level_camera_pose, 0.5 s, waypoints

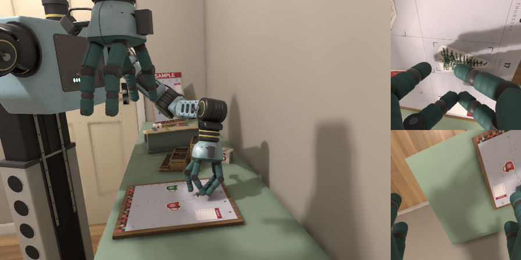R -111 45 371, 0 100 0, 24 0 97, 112, tips 19 -66 131, 19 66 131, -19 66 131, -19 -66 131. L 12 329 598, -13 95 -27, 98 17 12, 23, tips 18 5 129, 19 -34 132, -19 -5 131, -19 10 131. Base. Camera 367, -1 26 97, 100 3 0
R472511343500600500524500597112t500500500i500500500m500500500r500500500 L503582400487595473598517512023t500500500i500500500m500500500r500500500 B500500500

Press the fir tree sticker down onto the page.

L507585400492596473599512512025i500499500m500502500r500498500
